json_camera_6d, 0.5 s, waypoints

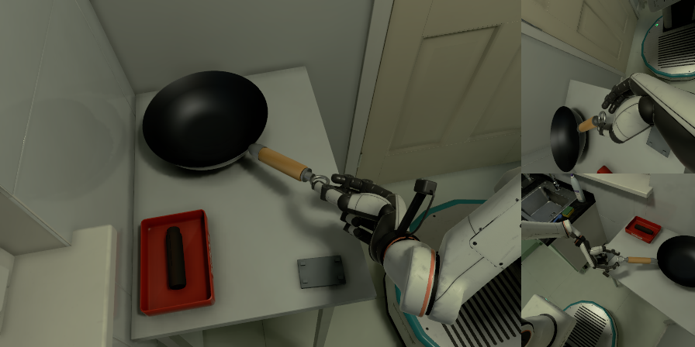R 133 25 775, -70 -35 61, 67 -4 74, 34, tips 21 39 177, 33 94 178, 8 94 178, -14 57 92, -31 56 82. Base. Camera 1611, -8 -54 -84
{"arm": {"position": [0.133, 0.025, 0.775], "rotation": [0.237, -0.934, -0.268, 0.669, -0.043, 0.742], "gripper": 0.034, "thumb": [0.021, 0.039, 0.177], "index": [0.033, 0.094, 0.178], "middle": [0.008, 0.094, 0.178], "ring": [-0.014, 0.057, 0.092], "little": [-0.031, 0.056, 0.082]}, "base": [0.000, 0.000, 0.000]}

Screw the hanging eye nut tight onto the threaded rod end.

{"arm": {"position": [0.132, 0.026, 0.775], "rotation": [-0.414, -0.486, -0.770, 0.586, -0.789, 0.182], "gripper": 0.034, "thumb": [0.021, 0.038, 0.176], "index": [0.033, 0.095, 0.178], "middle": [0.008, 0.094, 0.178], "ring": [-0.014, 0.057, 0.094], "little": [-0.030, 0.055, 0.084]}, "base": [0.000, 0.000, 0.000]}
